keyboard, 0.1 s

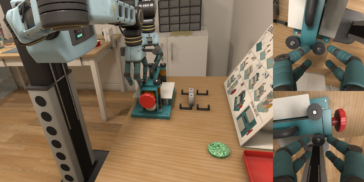R -28 315 698, 0 100 0, -35 0 -94, 35, tips 18 -26 132, 19 25 132, -19 24 131, -19 -24 131. L 31 315 875, 0 100 0, -100 0 1, 34, tips 19 26 131, 19 -25 131, -19 -24 131, -19 24 131. Base. Camera 1257, -5 46 89, 99 10 0

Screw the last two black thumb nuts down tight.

R> d1 s2 q11 L> a3 s3 q12
